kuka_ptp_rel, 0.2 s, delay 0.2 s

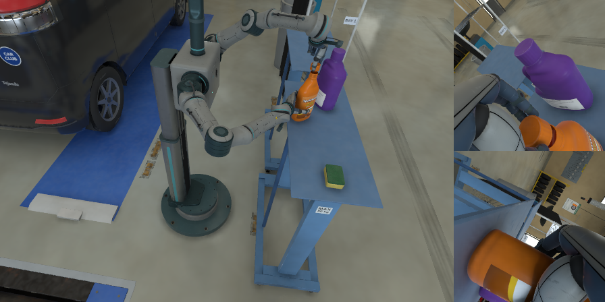R joints 89 59 83 116 137 11 41, 566 -2 1066, 86 43 -27, -45 89 -1, 56, tips 15 13 122, 21 84 123, 4 85 123, -12 85 119, -29 101 98. L joints 137 -14 53 38 0 -153 166, 565 2 1280, 0 1 -100, -32 -95 -1, 33, tips 15 -20 122, 23 -67 123, 7 -68 123, -8 -28 64, -17 -31 57. Torso joints 833. Camera 373 -1104 1845, -10 68 -73, 98 19 4

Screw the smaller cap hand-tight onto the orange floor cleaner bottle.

R: PTP_REL {A1 -0.06, A2 -0.02, A3 0.00, A4 0.00, A5 0.01, A6 -0.04, A7 -0.04}
R: GRIP(41.0)
L: PTP_REL {A1 0.67, A2 1.18, A3 0.27, A4 2.71, A5 -3.24, A6 4.15, A7 -3.98}
L: GRIP(17.0)
